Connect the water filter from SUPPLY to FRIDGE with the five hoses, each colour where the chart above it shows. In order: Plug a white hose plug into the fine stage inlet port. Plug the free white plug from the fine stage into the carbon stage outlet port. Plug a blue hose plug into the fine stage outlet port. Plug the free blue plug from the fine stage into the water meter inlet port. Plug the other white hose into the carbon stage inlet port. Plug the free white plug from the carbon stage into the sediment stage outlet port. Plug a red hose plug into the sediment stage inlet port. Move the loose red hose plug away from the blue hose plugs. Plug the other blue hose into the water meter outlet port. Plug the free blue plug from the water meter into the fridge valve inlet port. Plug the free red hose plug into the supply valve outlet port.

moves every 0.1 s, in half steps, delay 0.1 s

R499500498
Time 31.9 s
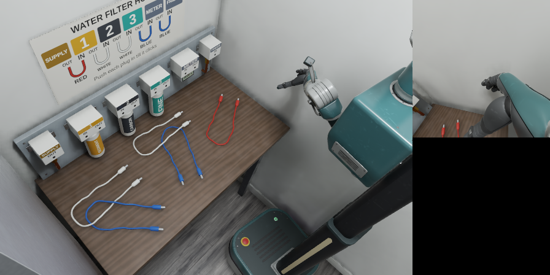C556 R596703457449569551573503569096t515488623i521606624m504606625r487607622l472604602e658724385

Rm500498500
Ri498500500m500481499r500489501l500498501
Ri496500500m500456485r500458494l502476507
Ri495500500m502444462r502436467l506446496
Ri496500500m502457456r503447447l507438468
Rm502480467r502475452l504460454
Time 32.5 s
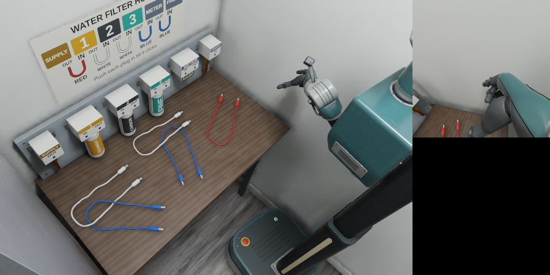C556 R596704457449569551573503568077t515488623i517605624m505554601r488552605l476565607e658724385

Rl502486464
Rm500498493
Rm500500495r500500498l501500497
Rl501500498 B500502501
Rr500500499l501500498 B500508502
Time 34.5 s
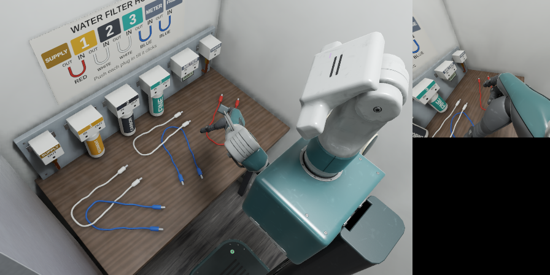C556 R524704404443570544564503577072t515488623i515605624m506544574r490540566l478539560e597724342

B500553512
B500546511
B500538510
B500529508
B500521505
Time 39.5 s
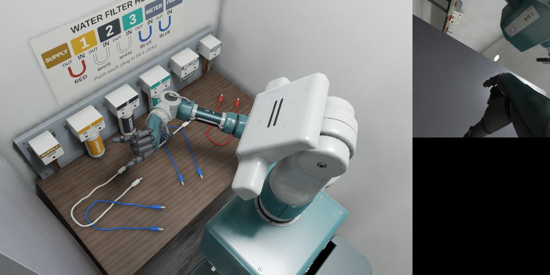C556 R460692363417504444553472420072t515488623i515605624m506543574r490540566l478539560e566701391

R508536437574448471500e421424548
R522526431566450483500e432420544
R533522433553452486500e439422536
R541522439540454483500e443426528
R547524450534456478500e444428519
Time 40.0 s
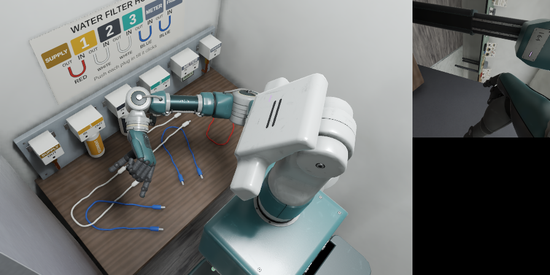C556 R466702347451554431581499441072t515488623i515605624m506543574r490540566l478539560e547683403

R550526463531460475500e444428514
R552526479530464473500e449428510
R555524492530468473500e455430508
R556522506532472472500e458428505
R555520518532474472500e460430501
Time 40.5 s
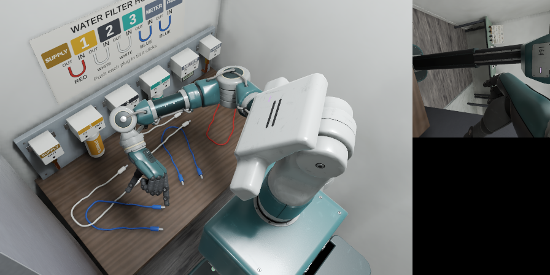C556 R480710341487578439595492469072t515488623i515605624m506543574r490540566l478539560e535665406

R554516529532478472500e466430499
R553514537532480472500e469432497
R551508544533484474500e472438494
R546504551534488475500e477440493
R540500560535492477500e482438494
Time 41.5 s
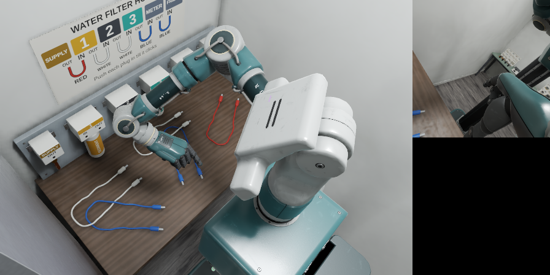C556 R501713376527596500592474472072t515488623i515605624m506543574r490540566l478539560e525632406

R496476611553504506500
R495472596546504507500
R495474581541504506500
R497474564533502507500
R499478550527502504500
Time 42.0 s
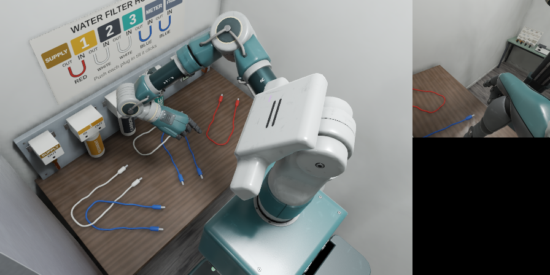C556 R500707403523590537592493461072t515488623i515605624m506543574r490540566l478539560e528622405

R499482537519502505500
R499488524512502503500
R499492511507500502500
hold
hold
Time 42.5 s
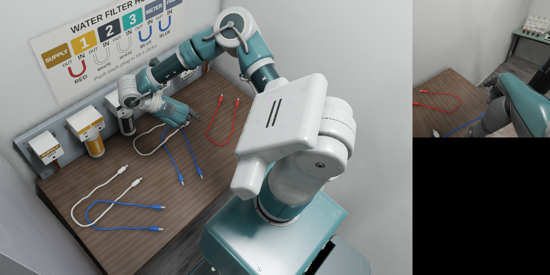C556 R499703411521585548591500460072t515488623i515605624m506543574r490540566l478539560e530619405

hold
hold
hold
R502498493
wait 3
R500502497
R500508497e497510500
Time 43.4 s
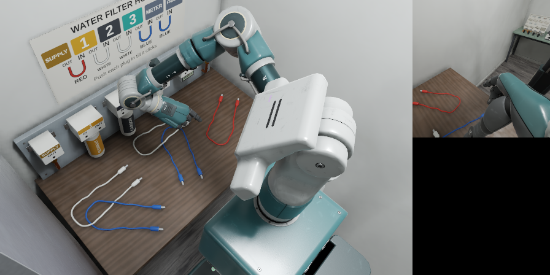C556 R500703411521585548592500460072t515488623i515605624m506543574r490540566l478539560e530618405

R500518497e497522500
R499528496e497532500
R500538497e497542500
R500548497e497550500
R500556497e496558501
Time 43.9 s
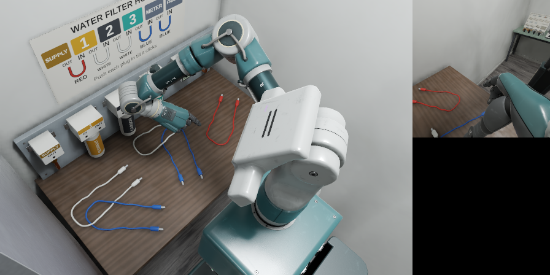C556 R500710411521585548592500460072t515488623i515605624m506543574r490540566l478539560e529624405

R500552497e496554501
R500542497e497546500
R502538496e499544498
R501544494e497550500
R500546497e497550500
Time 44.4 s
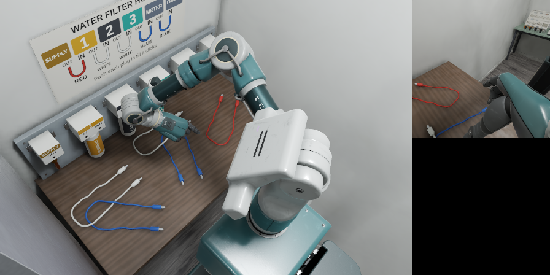C556 R500722411521585548592500460072t515488623i515605624m506543574r490540566l478539560e529636405

R500546497e497550500
R500544497e499548498
R502546496e498550501
R500542497e497546500
R500542497e497546500
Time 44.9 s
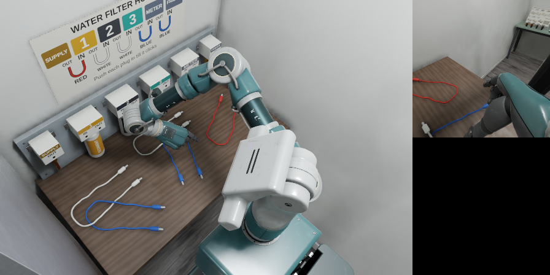C556 R500734411521585548592500460072t515488623i515605624m506543574r490540566l478539560e529647405

R500542497e497548500
R500542497e498548501
R500538497e498544501
R500534497e497540500
R500536497e499540498
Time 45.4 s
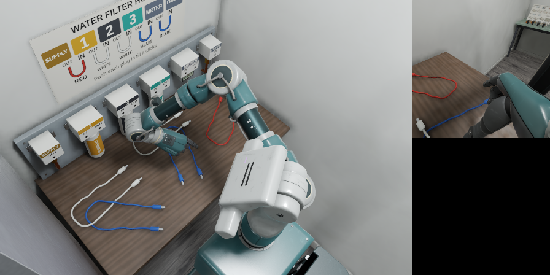C556 R500745411521585548592500460072t515488623i515605624m506543574r490540566l478539560e529658406

R500544497e497546500
R500542497e497546500
R500538497e499544498
R500530497e502540499
R500524497e502532499
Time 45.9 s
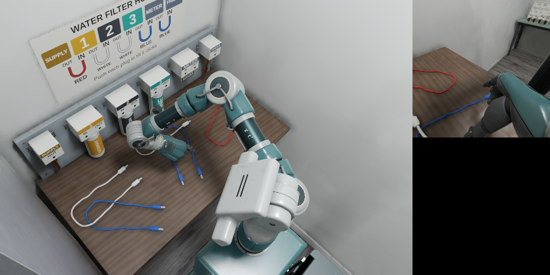C556 R500755411521585548592500460072t515488623i515605624m506543574r490540566l478539560e529668405

R500512497e500520500
hold
hold
hold
hold
R501510520509498505500t500503501i500492502
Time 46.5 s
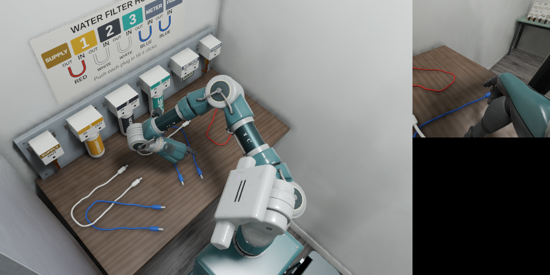C556 R500757411521585548592500460072t515488623i515605624m506543574r490540566l478539560e530672405

R501520546516494510500t500509502i500486502
R502530570520492515500t500511501i500484498
R501536584515490516500t500511500i500488494e529534523
R501540594507488509500t500509498i500490487e537556530
R502542596498488501500t500509493i501489485e527564524
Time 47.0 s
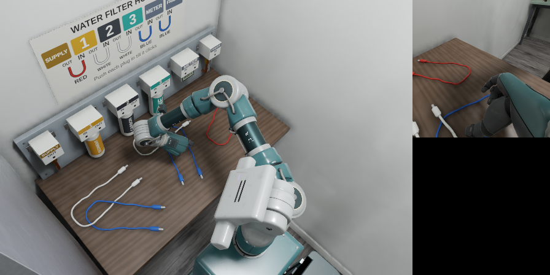C556 R499763426510580559593514466050t515500624i515586621m506543574r490540566l478539560e533675408

R502540593488488494500t500512486i501490488e510554513
R501536584481488489500t500511484i501490494
R501528571480490488500t501511488i501491499
R500522554482492487500t501512494i500495500
R500512528488496492500t501511498i500496500
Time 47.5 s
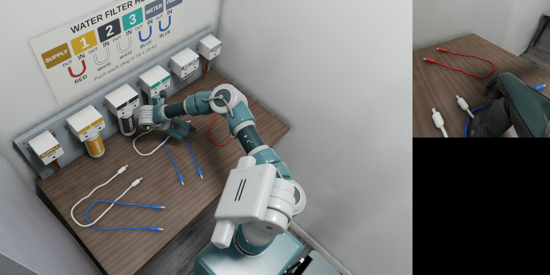C556 R500773447511587549596503473025t516517607i517570608m506543574r490540566l478539560e535688411

Rt500502500i501496499
R500498497t500506498i502488495m500500498r500500498l501500498
R500498497t500498500i500499500m500500501r501500500l501500500
Rt501503500m500500501
R500502500r500500501l500500501
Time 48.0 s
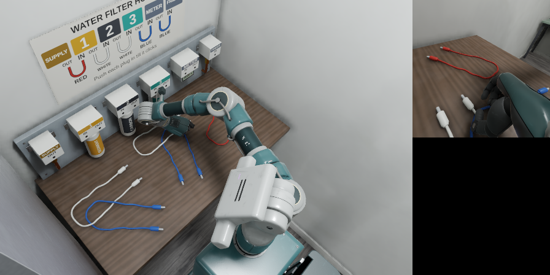C556 R500774450513588546596500474013t517525606i518563606m506543573r490540565l479539559e533690410

R501504502500498500500
R502506503
R504508505
R505508506e504516502
R504508505500498500500e504516502
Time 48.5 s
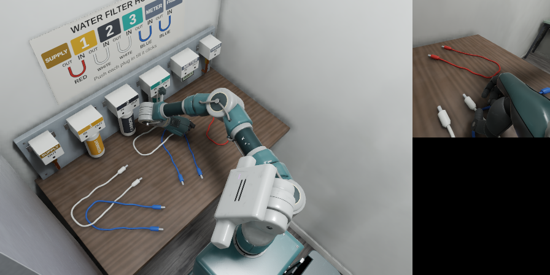C556 R500776451512588546597500475013t517527607i517567608m506543574r490540566l479539560e533691410

R504506505
R504506505
R504506505501498502500
R504508505e504516502
R504510505e501520502
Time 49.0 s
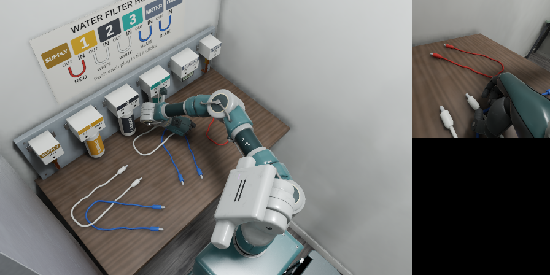C556 R501778453511588546597500476013t517527607i517567608m506543574r490540566l479539560e534694410

R504510505
R502508503500498500500
R501510502
R504510502
R502510503
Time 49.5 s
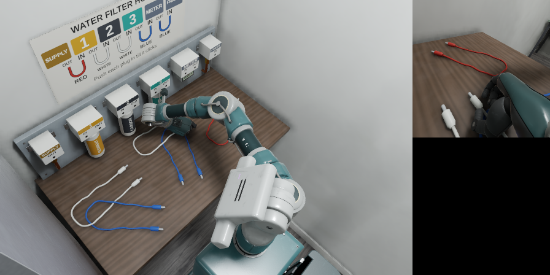C556 R502781455511588546597500477013t517527607i517567608m506543574r490540566l479539560e534696411

R502508503
R502510499
R502510499502498499500
R502510499
R502510499
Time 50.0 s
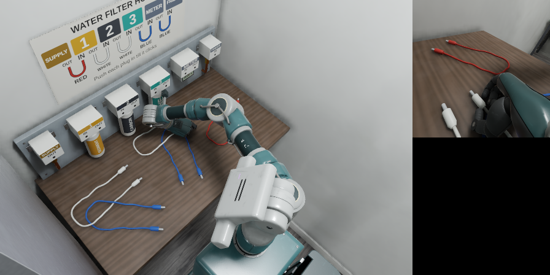C556 R502784456511588546597500478013t517527607i517567608m506543574r490540566l479539560e534699410

R502510499
R500498497
hold
Rt499500500
hold
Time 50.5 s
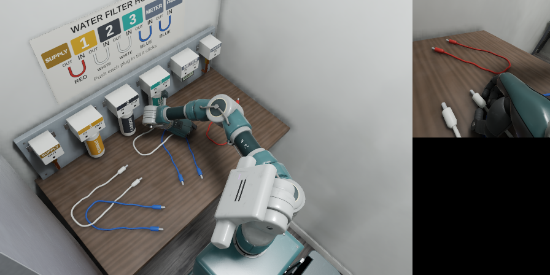C556 R502784456511588546598500478013t518527606i517567608m506543574r490540566l479539560e534699410

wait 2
R503498500t500501500i500499500
Rt500505500i500495500
R503498500
Ri500495500
Ri501495500
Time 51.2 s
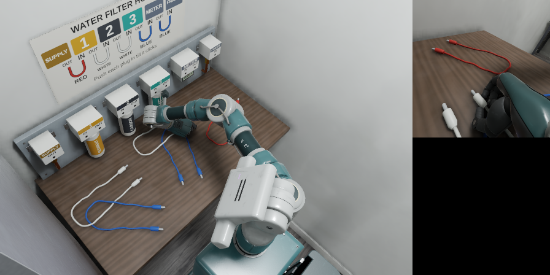C556 R503784456511588546597500478008t517531606i518563608m506543574r490540566l479539560e534699410

Rt500497500i501495500
Rt501504497i502493496m500500499r500500499l500500499
R499496496t502514494i503486492m500500497r500500497l500500497
R497476487t502517493i503486492l501500497
R497454477t501510497i500491496m500500497r500500497
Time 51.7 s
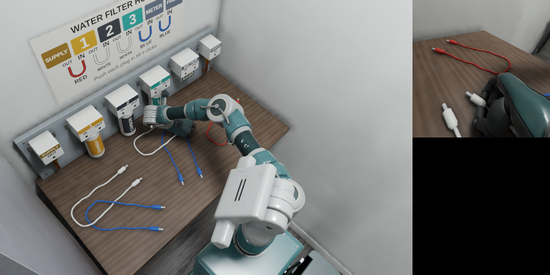C556 R503784456511588546597500478003t518533605i521558607m506543572r490540564l479539558e534699410

R496432473500496503500t501507497i500493496m500500497r500500497l501501497
R497420477498492504500m500500497
R496402485498486504500t501508496i502492496m500500497r500500497
R497390493497482502500t501510495i502489494m500500497r500500497l500500498
R498382497497480502500t501512494i502487493m500500497l500500498
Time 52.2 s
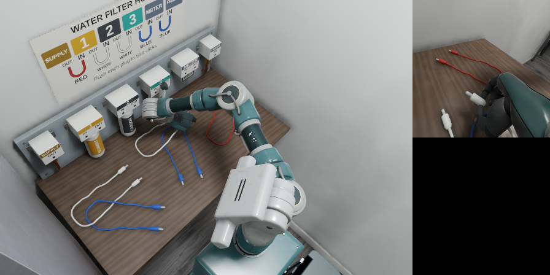C556 R501765451505589546599502485002t518534606i519559608m506543568r490540560l479540555e540687413

R498380497497482505500t502513493i502486491m500500497r500501497l500500498
R498382497497482505500t502509496i500489494m500500497l500501498
R496384495497480505500t502506497i498492495
R496392488498480504500m500501498r500501499e532442489
R494400477498480504500l500501499
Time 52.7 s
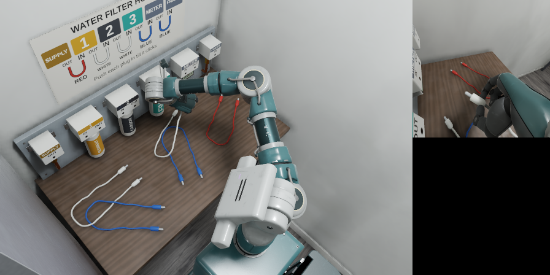C556 R500736451493590543600507502002t517534606i520558608m506543564r490541557l478541552e552670413

R492418458498480504500r499501499
R488438443497480505500
R486460424497480505500i501492496m500501500r499502499
R485476407497480505500t501508496i501490495
R484490393495480504500i501491495
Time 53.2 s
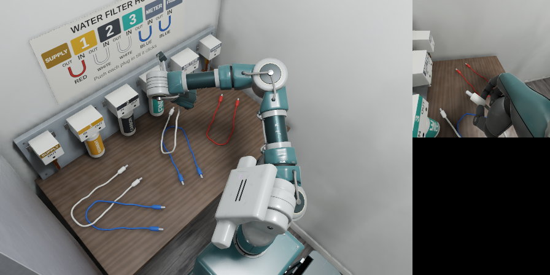C556 R497719438482590539597511519003t518534606i519559607m506545563r490542556l478542551e559659410

R481496387495480504500i502490495e490478487
R479500391497480505500t502510494i503488493e480462478
R480504401497480505500t502512493i503487492e480464478
R483508427497480505500t502514492i502485490
R486516460495480504500t503516492i500483489
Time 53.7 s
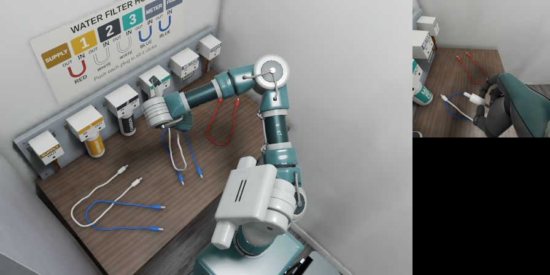C556 R492719412472590533592516536002t517534605i521558607m506545563r489543556l478542551e557652406

R487524503495480504500t503516491i503483489
R486532534495480504500t502513494i503487492m500500499
R487538567497480505500t502508496i502491495r500501499l500500499
R487540590498480507500t501507497i501492496
R490544603498480507500t501509496i502490495
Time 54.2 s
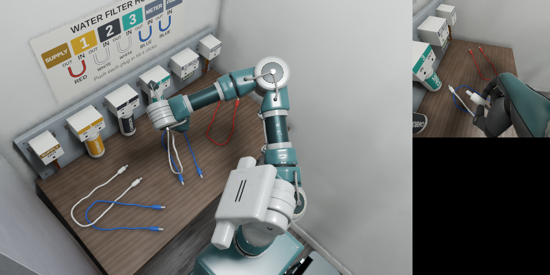C556 R488726418463590524584520550003t518534605i518558607m506545562r490543555l478542550e559656408

R490544606497480505500t501511494i502488493l500500501
R491540597497480505500t502513493i503486491r500499501
R491534584499482506500t502515492i503484490m500500501l501500501
R493526565501488504500t502517491i504483489
R492518545500492503500
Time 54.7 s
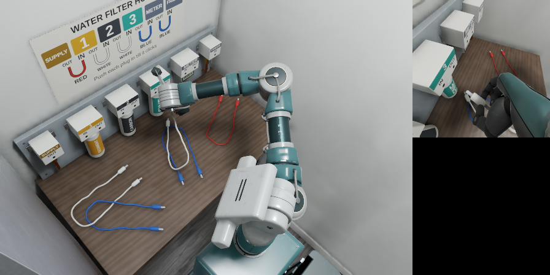C556 R485737442456589515574526563002t518534605i519558607m506545562r490543556l478542551e566666413

R495510522t503518490i503482489
R498502507501498502500t502514493i503485492m500500499
Rt502510496i502489495r500501499l500500499
Rt502508497i502491496
hold
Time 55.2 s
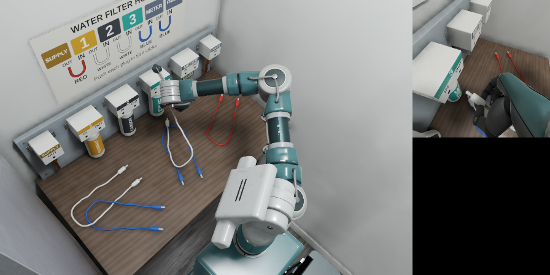C556 R484739447455588514572526565003t518534606i518558608m506545562r490543556l478542550e566668414

R500498497t501508496
hold
hold
hold
hold
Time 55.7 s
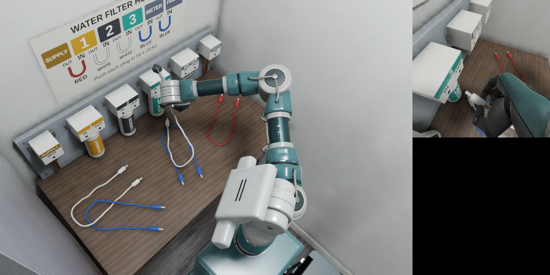C556 R484739447455588514572526565003t518534606i519558608m506545562r490544555l478542550e566668414

R497498500500494500500
R495498504499488498500
R492500506499484498500
R492500506499484498500
R492500506500484500500
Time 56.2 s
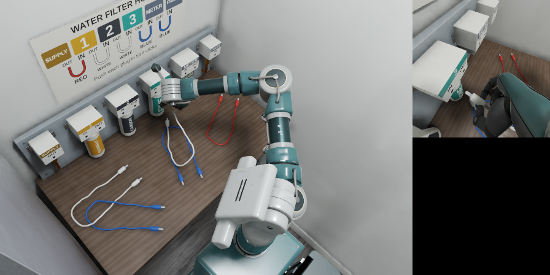C556 R483739448455589510566526570003t518534606i519558608m506545562r490544555l478542550e567669414

R494498505500484500500
R494498505499484498500
R492498506499484498500
R492498506500486500500
R492500506500488500500
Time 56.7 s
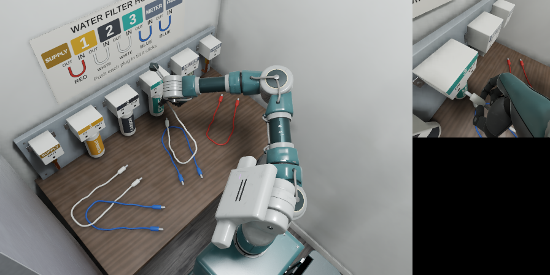C556 R481739450454589503557527578003t518534606i519558608m506545562r490544555l478542550e568670414

R491498507500492500500
R487498510
R485498510
R485500510
hold
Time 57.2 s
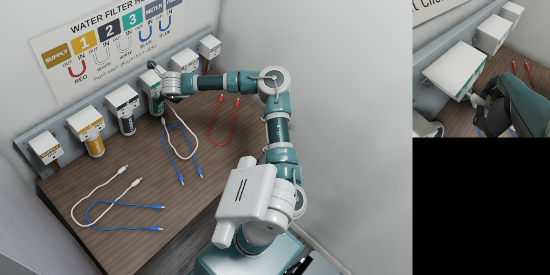C556 R478739453454589500553527581003t518534606i519558608m506545562r490544555l478542550e566670415

R497498502
Rt503510496i501488493m500500501l501500501
Rt503512494i502486491r500500501
Rt504514493i503485491
Rt504517491i504484489
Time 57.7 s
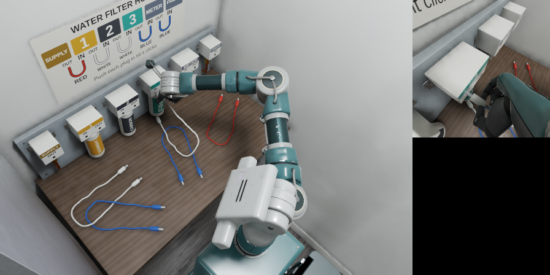C556 R478739454454589501553527581003t517534606i518558608m506545563r490544556l478542551e565671415

Rt504518490i504483488
Rt504519490i504482488
Rt505522487i505480486
R494496502499502498500t505524485i505478484
R491496505499506498500i505478483
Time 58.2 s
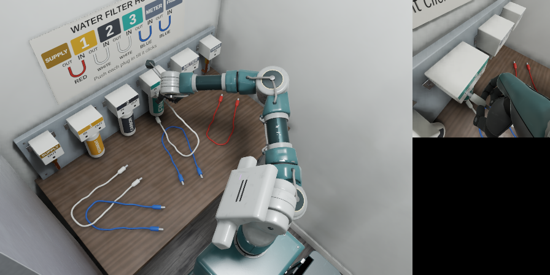C556 R478739454454589501553527581002t517534606i519557607m506545563r490544556l478542551e565671415

R488496507499510498500
R488498504498514497500t505524485
R488496504498514497500
R486496508498514497500
R485496510499514498500
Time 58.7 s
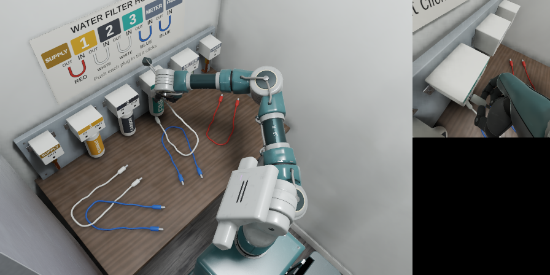C556 R476739455457590503561527575002t515535605i519557607m506545563r490544556l478542551e560671414

R483496511499512498500
R483496511t506524485i505477484
R483496511500502500500
R483496511
hold
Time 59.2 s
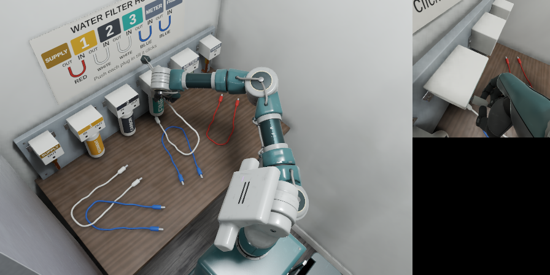C556 R476739456458591505567527569001t513535605i518557607m506545563r490544556l478542551e556671414

hold
R482494507
R478494505
R478498505
R479502506
R482502509
R484502512
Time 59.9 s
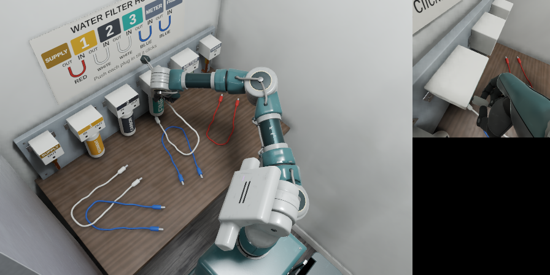C556 R476739456458591505567527569001t512536605i518558607m506545563r490544556l478542551e555671414

R483500511
R482498509
R481498508
hold
hold
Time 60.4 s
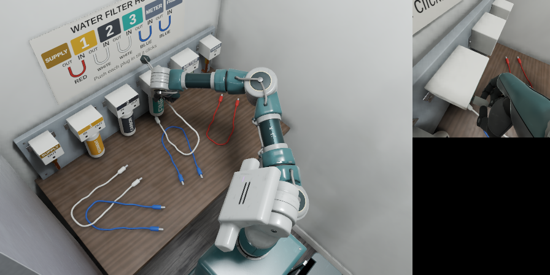C556 R476739456458591505567527569001t512536605i518558607m506545563r490544556l478542551e555671414

hold
R479494506
R478494505
R478498505
R484502502
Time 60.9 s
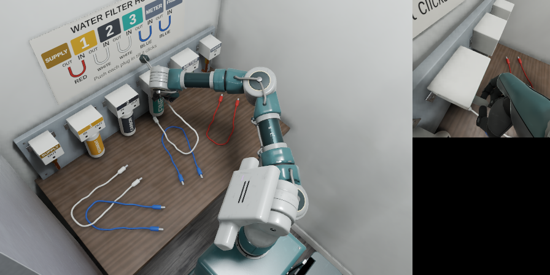C556 R475739456458591505567527569001t512536605i518558607m506545563r490544556l478542551e555671414

R487504506
R489502509
R488500507
R485498507
hold
hold
